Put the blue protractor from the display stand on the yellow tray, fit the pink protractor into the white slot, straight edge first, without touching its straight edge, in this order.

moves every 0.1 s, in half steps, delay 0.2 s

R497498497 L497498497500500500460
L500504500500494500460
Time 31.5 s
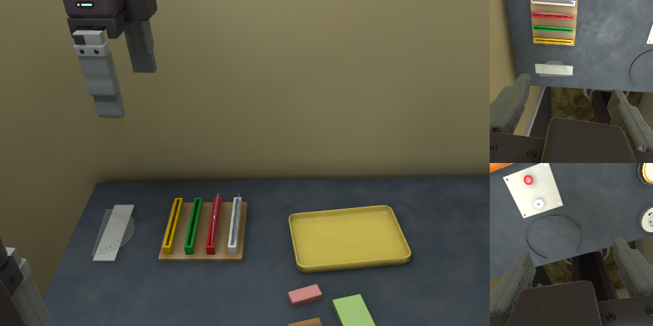C537 R456578290500600500482500402094e414467273 L462569379500600500481500402094e424455363

L504512501501486498460
L510522503503476497466
L515530504503468497500
L517534504503464497500
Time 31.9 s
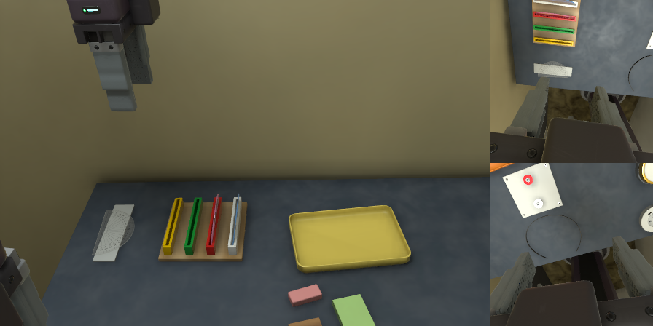C537 R455578290499600500482500402094e414467273 L463571379501600501491501400022e426457364

L517534504504464495500
L516536506504462495500
L516534506504464495500
L516536506504462495500
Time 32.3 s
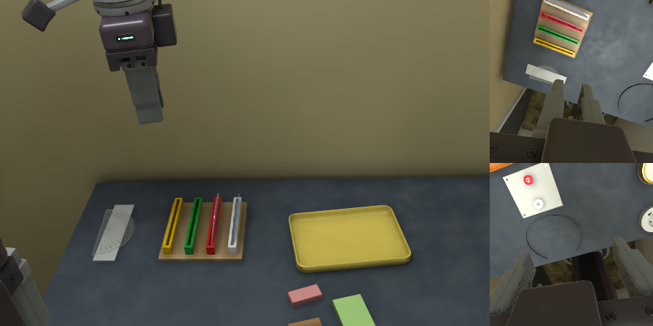C537 R456578290499600500482500402094e414467273 L468579381502600504518503402020e431463365

L516536506504462495500
L516536506502462494500
L516534506502464494500
L516534506504464495500
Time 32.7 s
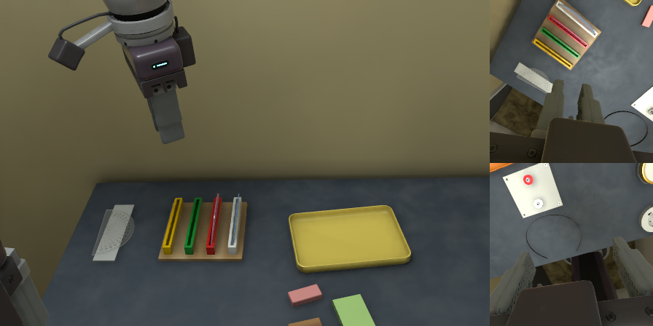C537 R456578290499600500482500402094e414467273 L472587382504600506544504410020e436470367

L516534506503464497500
L516534506503464497500
L516534506504464495500
L516536506504462495500
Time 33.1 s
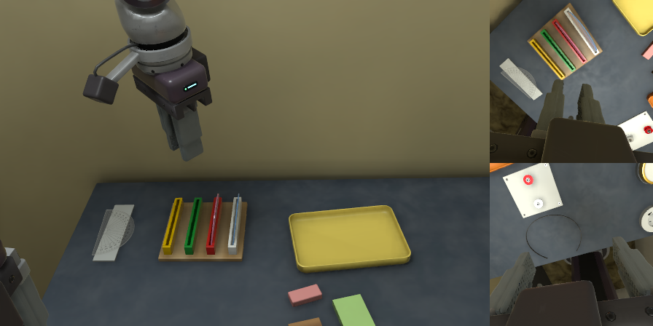C537 R456578290499600500482500402094e414467273 L476595384504600509566504425020e440478367

L516536506504462495500
L516534506504462495500
L515534504504464495500
L515534504504464495500
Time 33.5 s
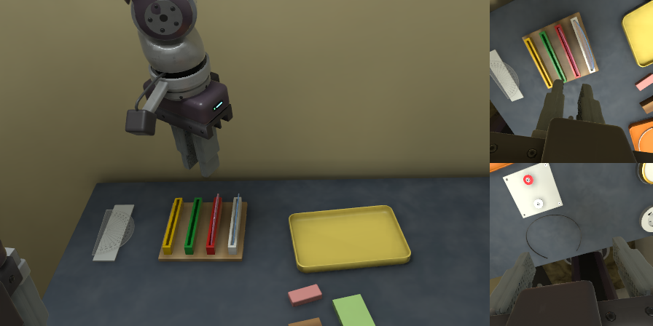C537 R456578290499600500482500402094e414467273 L480603386503599513585504447020e444486367

L516534506502464494500
L516534506502464494500
L516536506504462495500
L515532504504466495500
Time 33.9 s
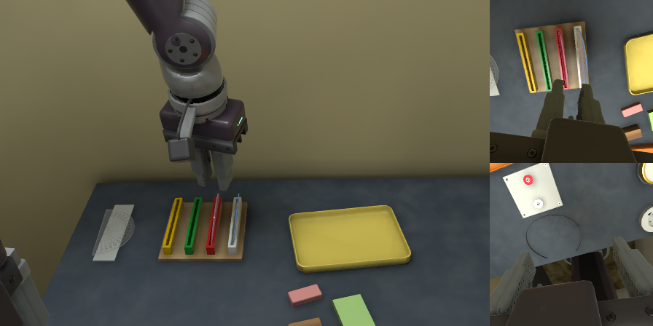C537 R456578290499600500482500402094e414467272 L483611387502599515596502472020e447496367

L512528505503470497500
L509518502503480497500
hold
hold
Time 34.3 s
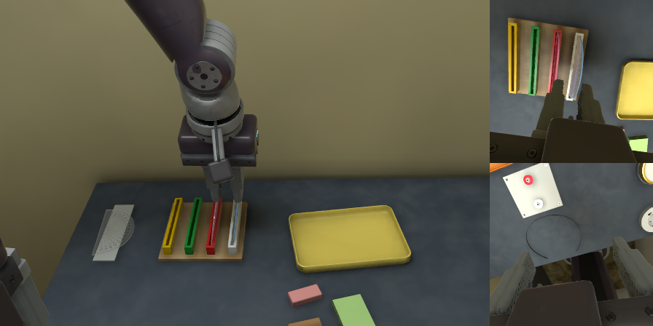C537 R456578290499600500482500402094e414467272 L486618388500599517600501493020e449504367

hold
hold
hold
hold
L496496499
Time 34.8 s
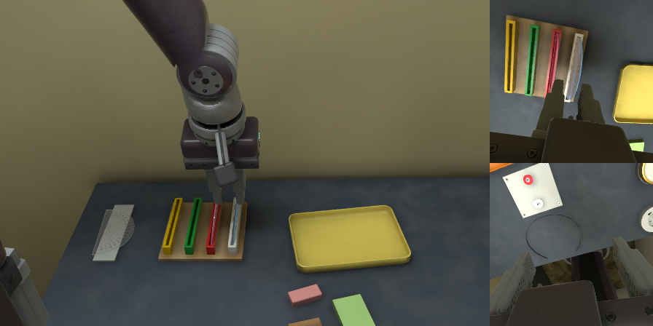C537 R456578290499600500482500402094e414467273 L487618388501598518600500493020e449504366

hold
L497496497
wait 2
L503514500498498499500
L507532501
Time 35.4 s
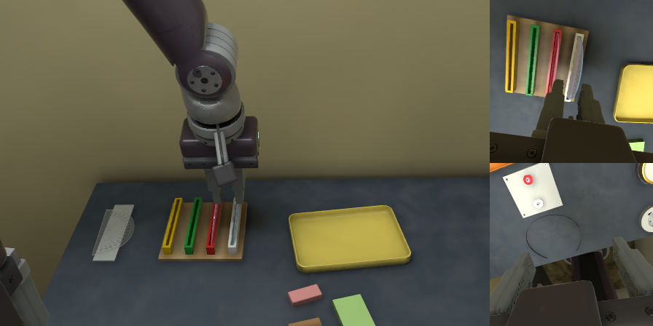C537 R456578290499600500482500402094e414467273 L486618388501598518600500493020e448503366

L503536500
L498528499
L494524498
L493522499
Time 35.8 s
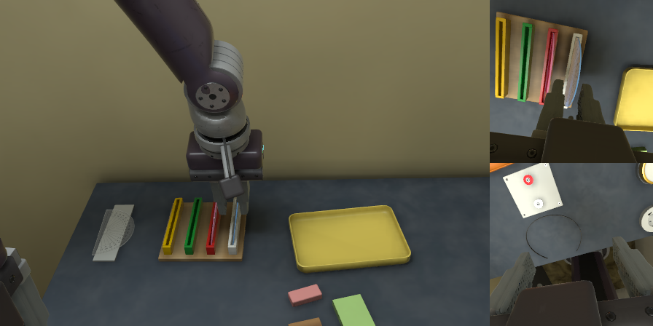C537 R456578290499600500482500402094e414467273 L487625388501599517600500494020e449511367

hold
L497502500
L498498499
hold
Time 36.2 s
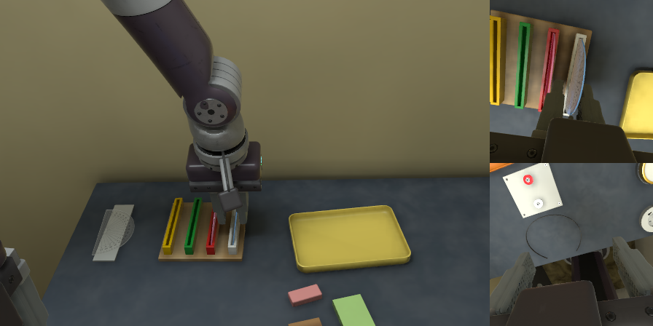C537 R455578290499600500482500402094e414467272 L487628388501599517600500494020e449513367

L497498497500500500480
hold
hold
hold
L498494499
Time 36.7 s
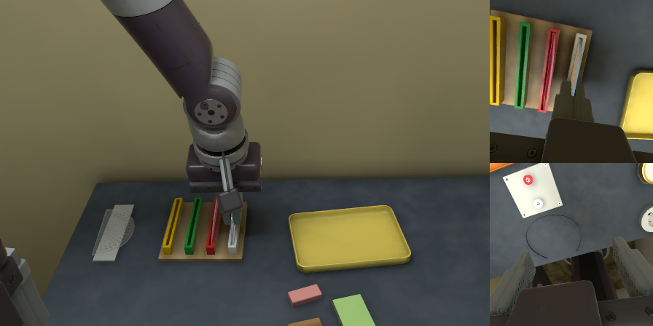C537 R456578290499600500482500402094e414467273 L487628388501599517600500494000e449514367

L498482499
L498468499
L498456499
L498450499
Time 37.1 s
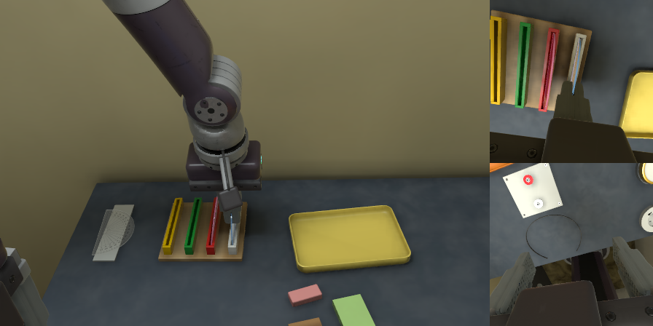C537 R456578290499600500482500402094e414467273 L487626388501599517600500494000e449510367

L498444499
L498444499
L496462499
hold
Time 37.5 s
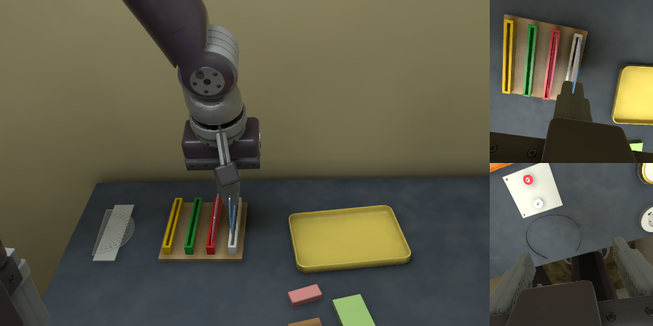C537 R455578290499600500482500402094e414467273 L487615388502599517600499494000e448500367

hold
hold
L507498498503510503500
L514498496508520506500
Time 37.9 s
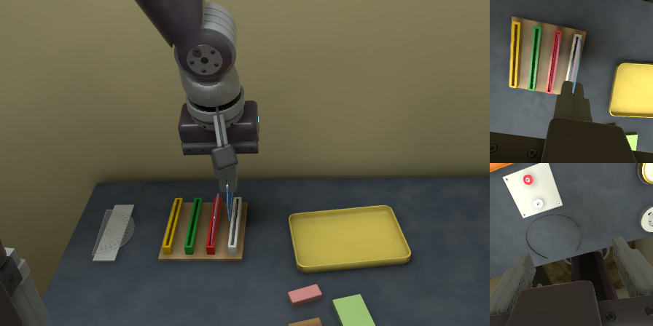C537 R456578290499600500482500402094e414467273 L487613388501599517600500494000e448499367

L518498494511526509500
L521500494511530509500
L522500495512534507500
L522500495514536509500
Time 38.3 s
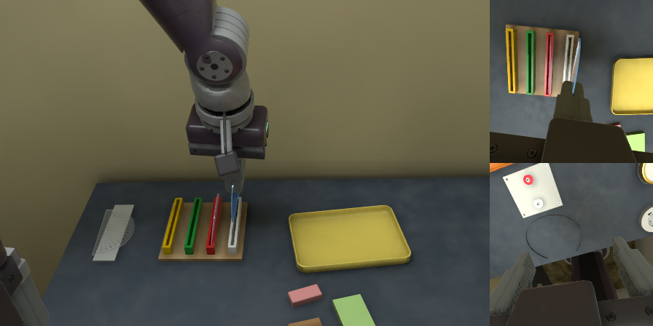C537 R456578290499600500482500402094e414467273 L490613388499598522598505480000e450502364

L524498497514534509500
L524498497512534510500
L524500497512534510500
L525500495511534509500
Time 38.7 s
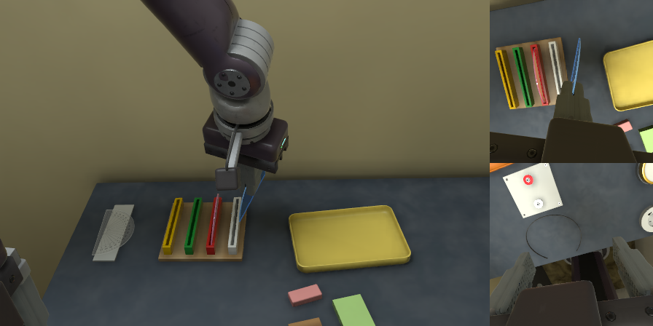C537 R455578290499600500482500402094e414467273 L496613387499595531589515457000e452507360

L522500495512534507500
L522500495512534507500
L522504495514534509500
L524504497512534510500
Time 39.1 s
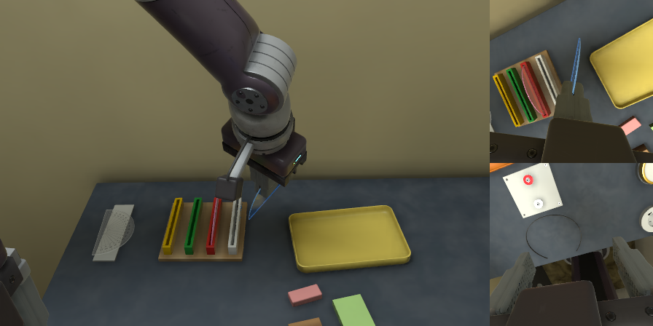C537 R456578290499600500482500402094e414467273 L501614387501592539574525438000e453511356

L524504497512534510500
L524506497512534507500
L523508498512534507500
L523508498512534507500
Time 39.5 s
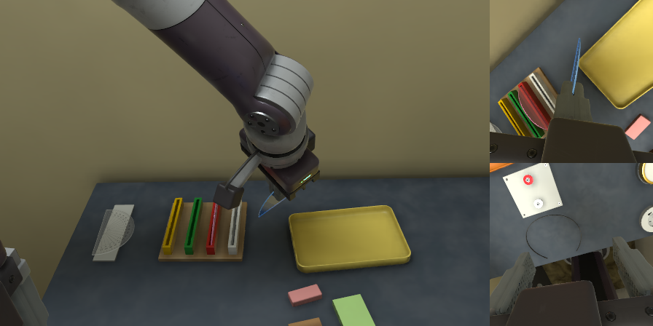C537 R456578290499600500482500402094e414467273 L507615386505589546555536425000e454517353

L524508497514536509500
L523512498512536510500
L523514498511534509500
L523514498512534507500
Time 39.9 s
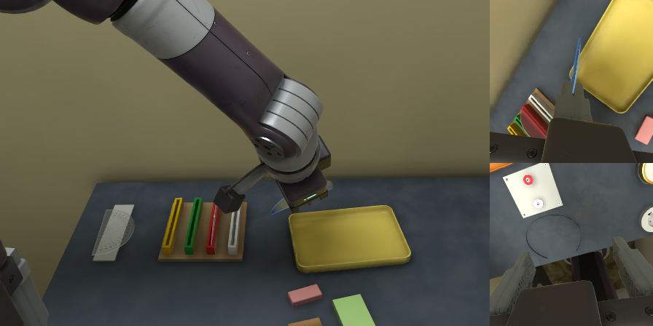C537 R455578290499600500482500402094e414467273 L512617386511585552531547417000e454523351

L521514497512534507500
L521514497514534509500
L521516497512534507500
L520522498510530506500
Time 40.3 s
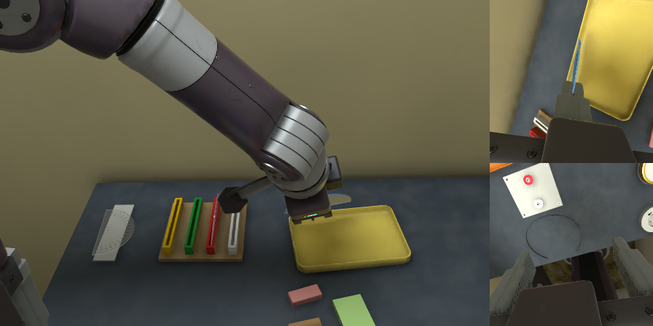C537 R456578290499600500482500402094e414467273 L517621386519581555507555417000e453531350

L513530498506520505500
L505534497503510503500
L501528498
L497516497
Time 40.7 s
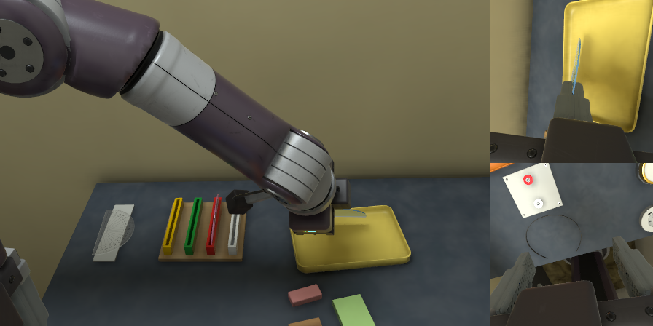C537 R456578290499600500482500402094e414467273 L521627386524579556489560421000e450543349

L496506499
hold
L496498499
Le503494500
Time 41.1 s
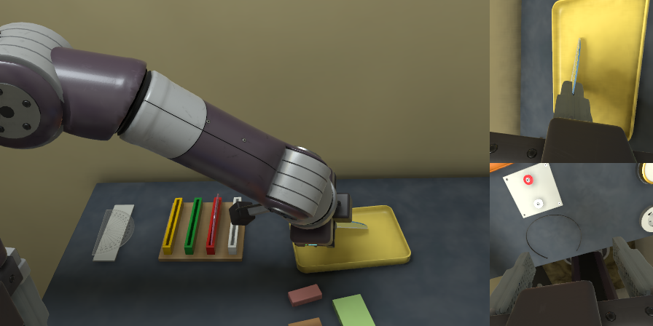C537 R455578290499600500482500402094e414467273 L522630385525579556489560421000e447550349

hold
hold
L496498499500500500520
hold
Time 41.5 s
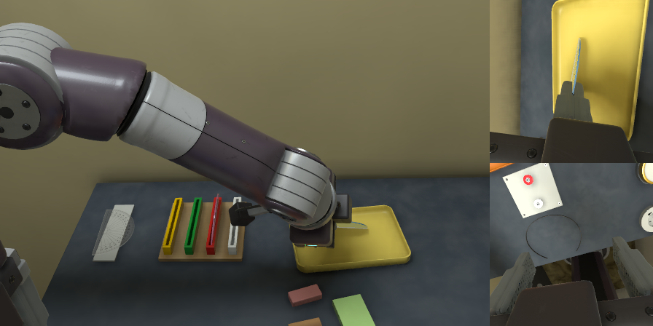C537 R456578290499600500482500402094e414467273 L522630385525579557489560421000e447549349

hold
hold
hold
L497498495
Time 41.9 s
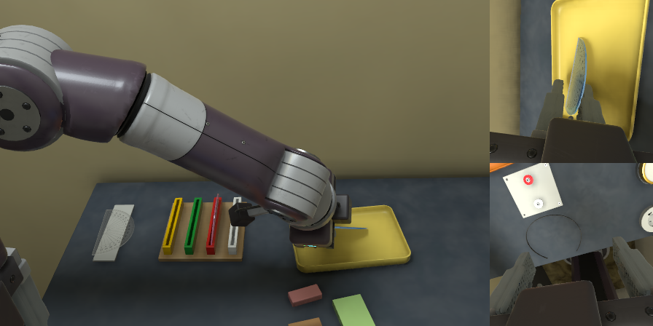C537 R456578290499600500482500402094e414467273 L521631386525579557489560421020e447550349

L496498492
L495498493
hold
hold
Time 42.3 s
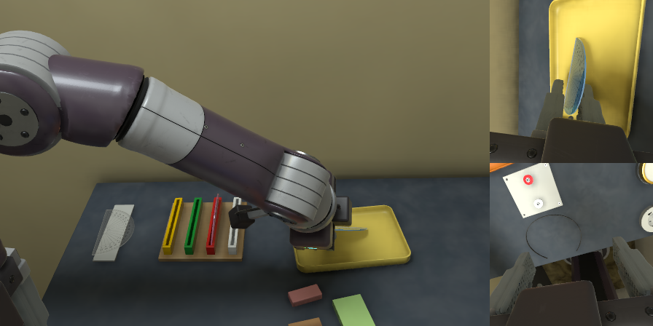C537 R456578290499600500482500402094e414467273 L521631385525579556489560421020e447551348

hold
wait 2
L492498491e510478498
L489500483e516464493
L485500477e515468489
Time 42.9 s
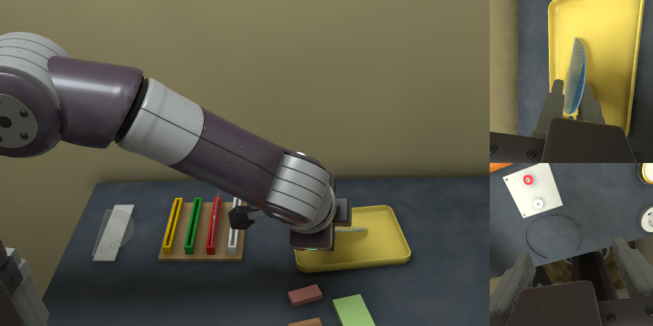C537 R456578290499600500482500402094e414467273 L521631385525579557489560421020e447550348

L485502477e507478488
L485500477
L488498480
L492494488
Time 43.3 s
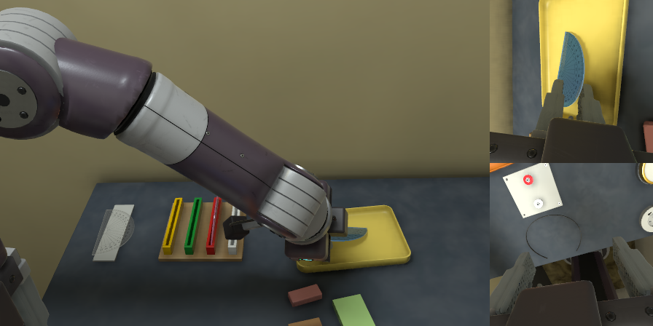C537 R456578290499600500482500402094e414467273 L519632380525579557489560421020e450544346

L494496495
hold
hold
L494474495495490496500
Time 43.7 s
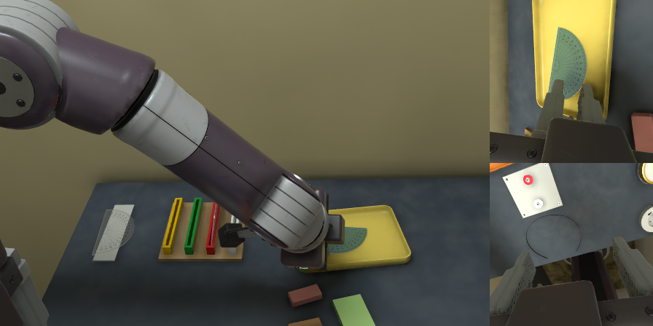C537 R456578290499600500482500402094e414467273 L518632378525579556489560421020e451542345

L488452493491478495500
L479448498487468494500
L469462505487464494500
L463472510485464493500
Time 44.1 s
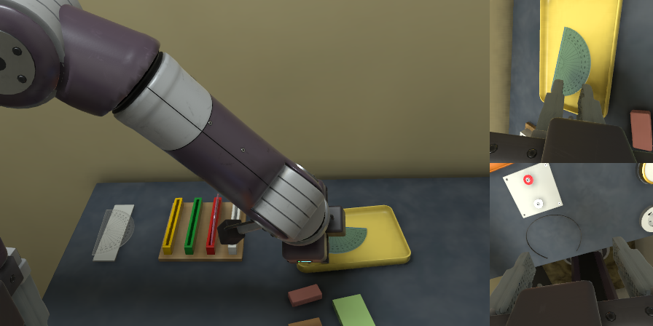C537 R456578290499600500482500402094e414467273 L517626377522580555498557418020e454531345

L460476513484462494500
L460476516484462494500
L460478513484462494500
L461480512485462493500
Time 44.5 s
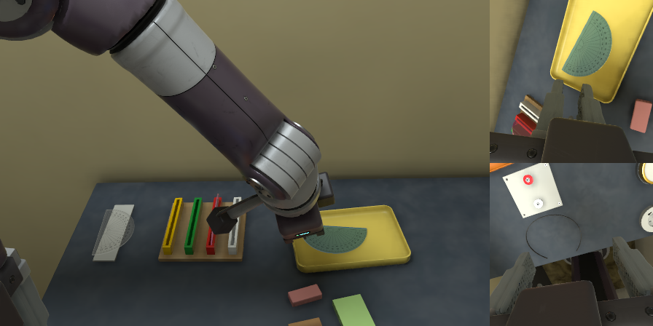C537 R455578290499600500482500402094e414467273 L510621380512585551523547415020e456521349

L463484510485462493500
L463488510485464496500
L465490510485464496500
L467492509485464493500
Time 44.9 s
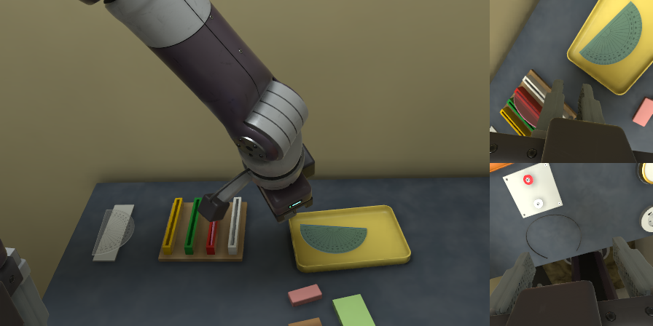C537 R455578290499600500482500402094e414467273 L503618383504590543548536420020e455513353

L467494509485464493500
L465496507484464494500
L468496507484464494500
L471496507485462493500
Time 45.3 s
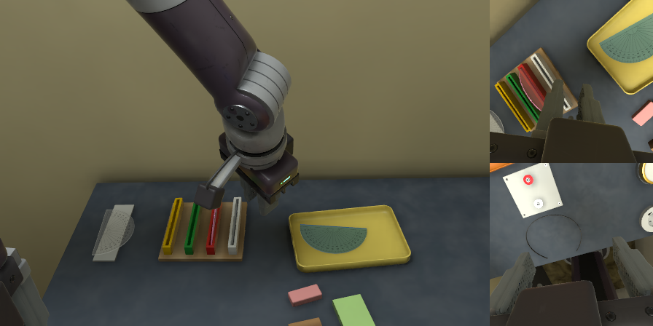C537 R456578290499600500482500402094e414467273 L496617385499594533569525432020e454508359

L469498505485464493500
L469498505485464493500
L469498505487464494500
L471498507485464493500
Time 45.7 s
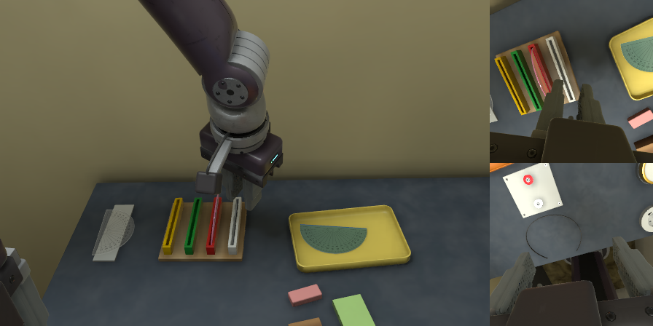C537 R456578290499600500482500402094e414467273 L490617387496598521586514450020e452504365

L471498507484464494500
L471498507484464494500
L471498507485466493500
L475498505488470493500
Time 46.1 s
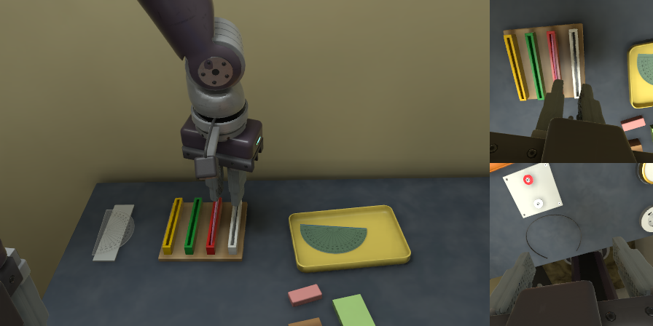C537 R456578290499600500482500402094e414467273 L484617388497599510596506474020e450502371

L481496505491476495500
L487498502494486498500
L493498499
hold
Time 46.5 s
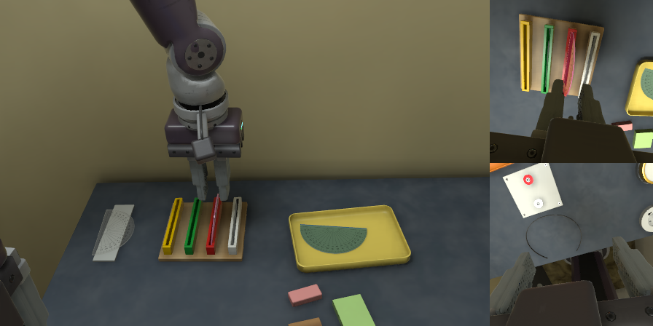C537 R455578290499600500482500402094e414467273 L480617390500600501600500493020e448500375

hold
L498518499
L497538497
L494544498
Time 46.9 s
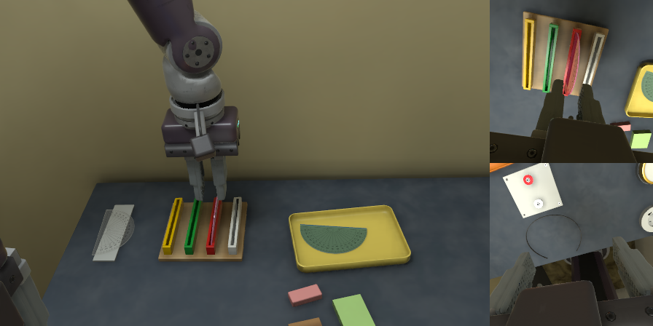C537 R456578290499600500482500402094e414467273 L480618390500600501600500494020e448501376

L496534499500500500500
L493530499
L493528499
L494516498
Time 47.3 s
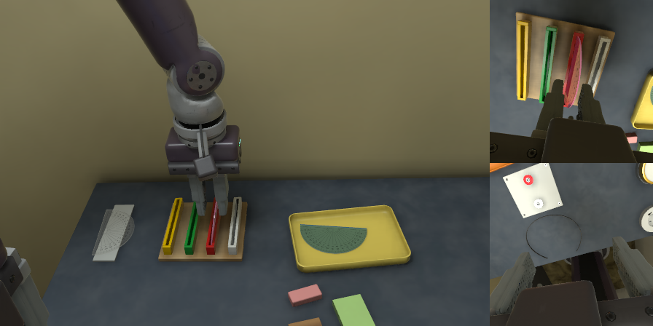C537 R456578290499600500482500402094e414467273 L479627390499600500600501494020e448509376

hold
L498498499
hold
L498498499500500500480
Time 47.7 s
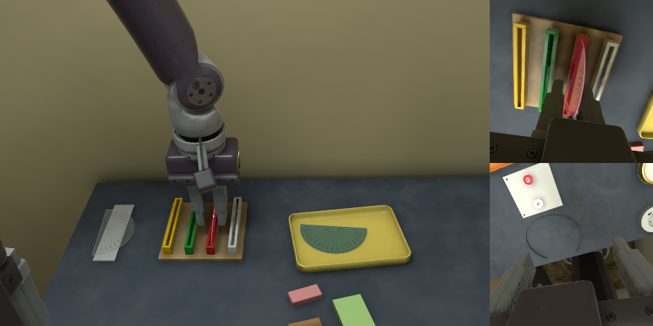C537 R456578290499600500482500402094e414467273 L479630390500600500600500494020e448511376

hold
hold
hold
L498494499
L498482499
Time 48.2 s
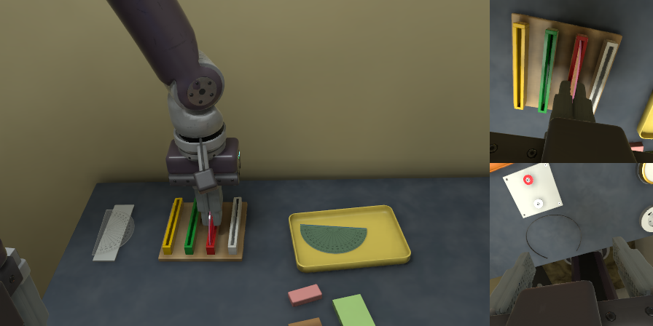C537 R456578290499600500482500402094e414467273 L479630390500600500600500494005e448511376

L498468499
L504462498
L513464498
L527478496
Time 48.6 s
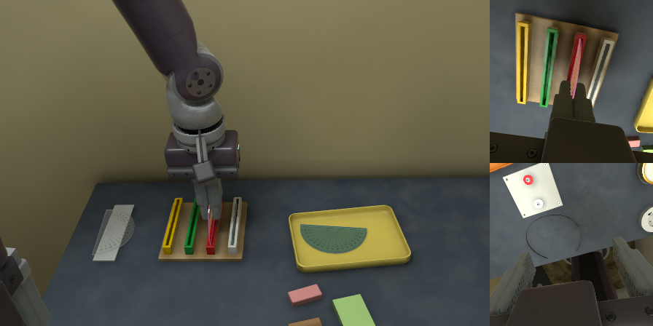C537 R455578290499600500482500402094e414467273 L479625390500600500600500494005e448507376

L535494496
L529508496
L520514498500500497500
hold
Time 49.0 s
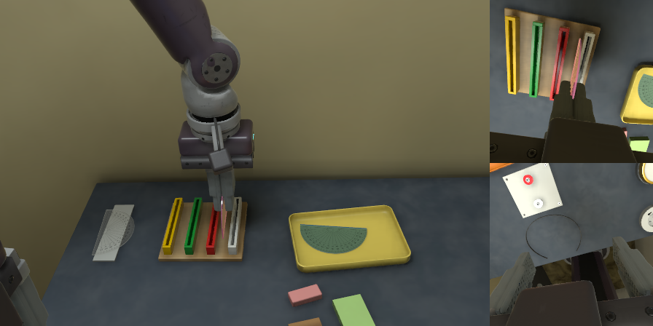C537 R456578290499600500482500402094e414467273 L486623389499600500600501494005e449509374

hold
hold
L497498497
hold
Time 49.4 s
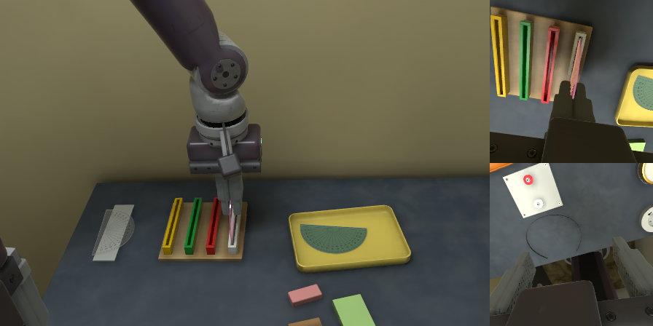C537 R455578290499600500482500402094e414467273 L487625389500600500600500494005e449510374

hold
L498498499
L498498499
L498502499
L498504499
L498508499
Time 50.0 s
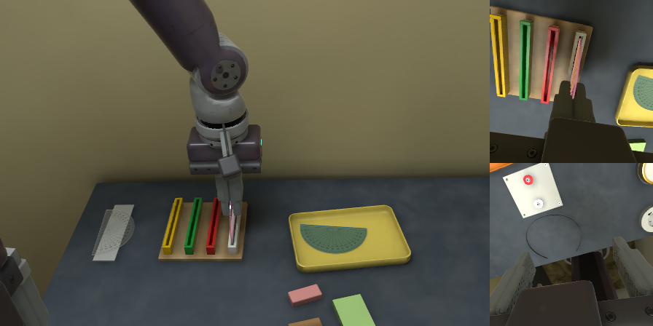C537 R456578290499600500482500402094e414467273 L487625389500600500600500494005e449511374

L498508499
L498508499
L498506499
L498508499
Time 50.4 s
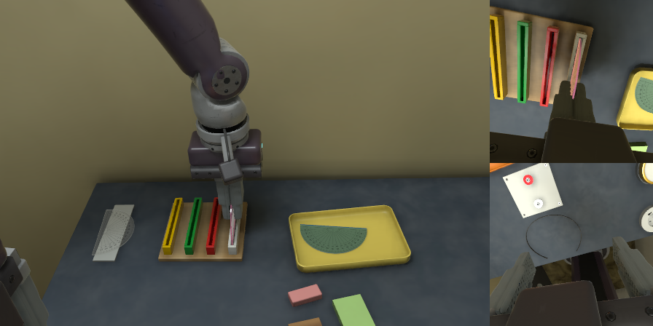C537 R456578290499600500482500402094e414467273 L487627389500600500600500494005e450513374

L498508499
L497508497
L497508497
hold
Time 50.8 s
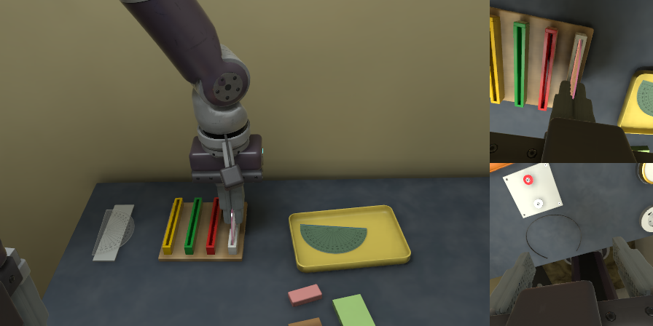C537 R456578290499600500482500402094e414467273 L487629389500600500600500494005e449515374

L497498497
hold
L498498499
hold
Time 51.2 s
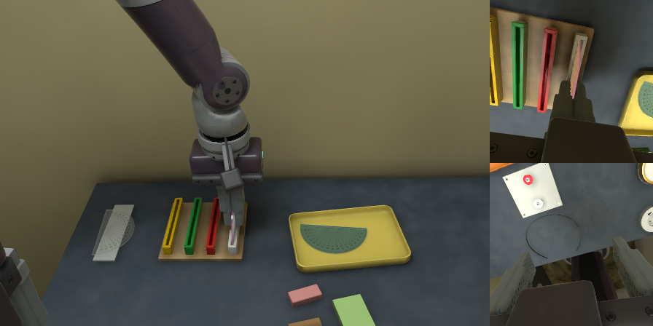C537 R455578290499600500482500402094e414467273 L487630389500600500600500494005e450516374

hold
hold
L497498500500500500517
hold
hold
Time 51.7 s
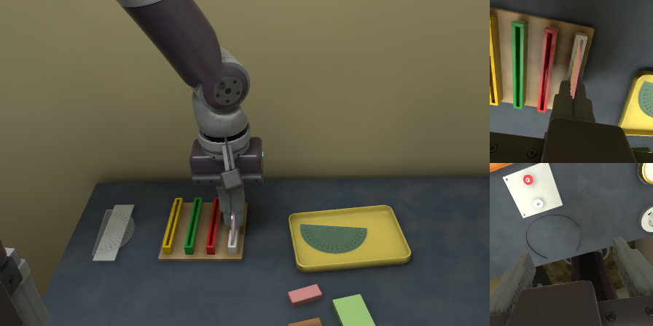C537 R455578290499600500482500402094e414467273 L487630389500600500600500494019e449516374

hold
L497494497
L497476497
L498454499
L498440499
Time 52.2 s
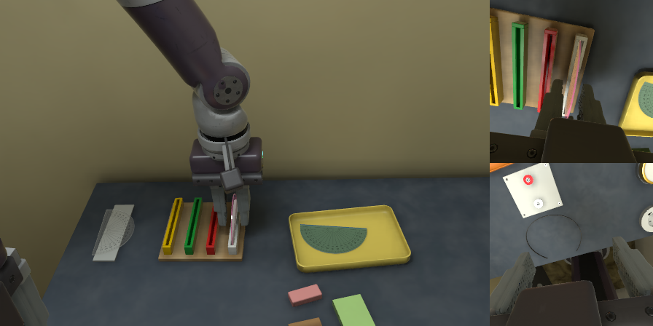C537 R456578290499600500482500402094e414467273 L487629389500600500600500494022e449514374

L494436495
L485428490
L476420485
L474424484
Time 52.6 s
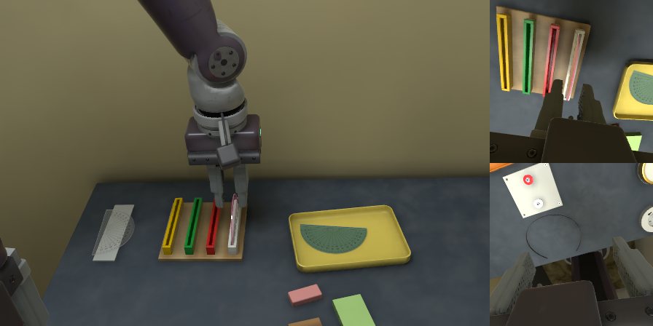C537 R456578290499600500482500402094e414467273 L486617389501600500600499494022e449501374

L477434483
L485460490
L493484496
hold
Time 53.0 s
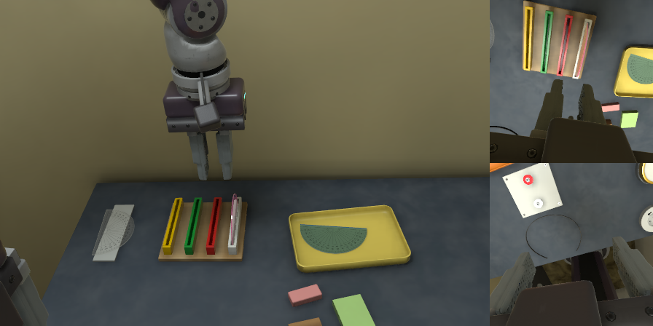C537 R455578290499600500482500402094e414467273 L482603386501600500600499494022e446487372

L498498499
hold
hold
hold
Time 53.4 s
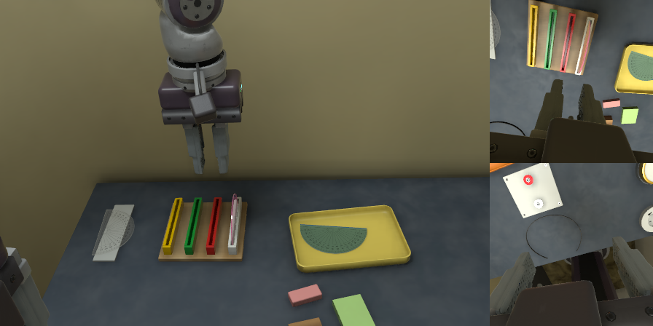C537 R456578290499600500482500402094e414467273 L482603386500600500600500494022e446487372

hold
hold
hold
hold
